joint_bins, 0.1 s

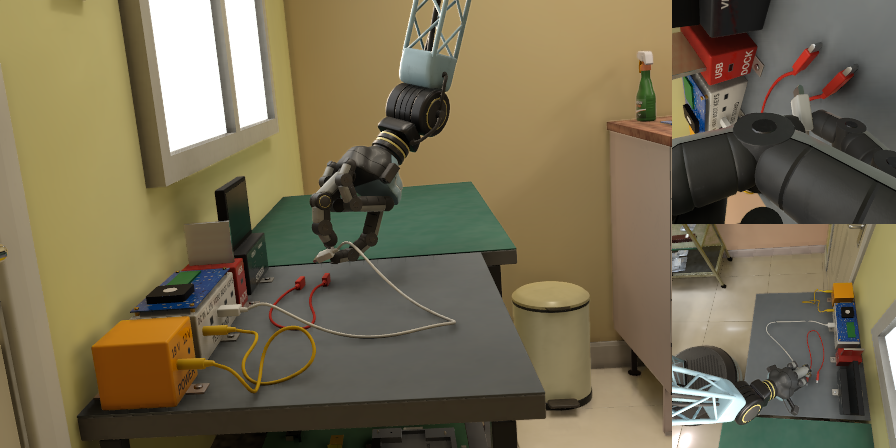R joints 41 65 7 99 109 35 26, 772 -310 877, 70 23 -68, -68 -7 -73, 3, tips 0 4 162, 30 -52 58, 0 30 178, -30 -53 56. Torso joints 679. Camera 1006 782 1126, -22 -96 -20, -97 24 -10

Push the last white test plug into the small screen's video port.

133 137 130 117 118 142 130 0 128 128 128 128 128 128 128 128 128 128 128 128 128
